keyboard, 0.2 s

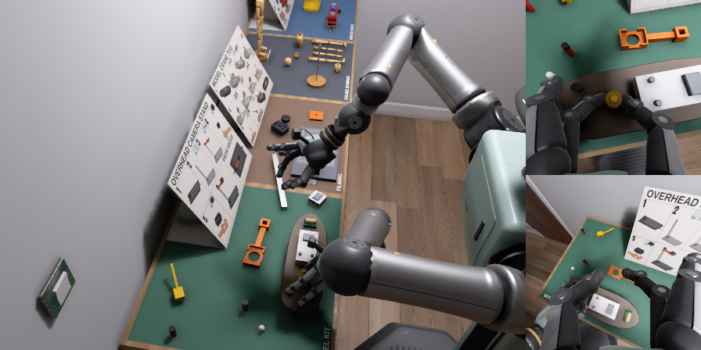R 64 862 829, -69 70 -18, -26 0 97, 24, tips 0 -22 144, 23 99 132, 0 20 146, -23 102 129. L 128 1101 701, -58 79 21, 40 6 91, 16, tips 0 18 144, 23 -78 145, 0 -16 146, -23 -86 142. Base. Camera 1188, 1 72 70, 100 -1 0

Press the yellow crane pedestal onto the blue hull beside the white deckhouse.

R> x1 L> r1 w1 thumb 0 2 0 middle 0 -3 1
